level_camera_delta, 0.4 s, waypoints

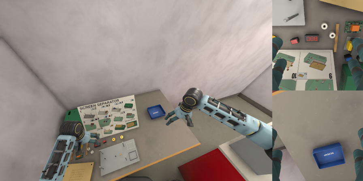R 258 526 282, 0 100 0, -100 0 0, 112, tips 19 -66 131, 19 66 131, -19 66 131, -19 -66 131. L -305 643 190, 0 100 0, -96 0 -28, 99, tips 19 57 132, 19 -58 132, -19 -58 132, -19 58 132. Base. Head 0 43. Camera 793, 0 68 73, 100 0 0

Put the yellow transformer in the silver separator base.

R500500500500500500500t500500500i500500500m500500500r500500500 L442516484500500500470t500484500i500516500m500516500r500484500 B500500500
